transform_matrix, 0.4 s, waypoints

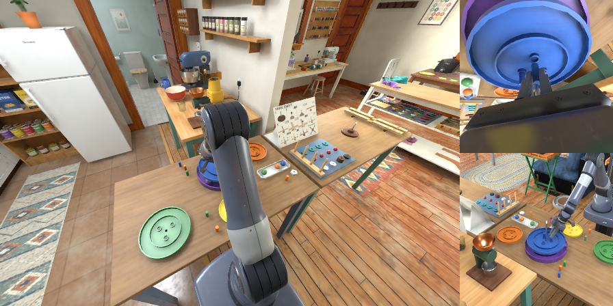R 588 -127 117, 37 -33 -87, 67 75 0, 14. Base. Head -30 42. Camera 14 112 749, 64 -37 -67, -49 -87 0
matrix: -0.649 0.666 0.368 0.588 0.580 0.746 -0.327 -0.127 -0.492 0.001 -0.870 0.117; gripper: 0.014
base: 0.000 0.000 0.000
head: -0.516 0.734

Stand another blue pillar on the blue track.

matrix: -0.650 0.666 0.368 0.590 0.580 0.746 -0.327 -0.124 -0.492 0.001 -0.870 0.108; gripper: 0.000
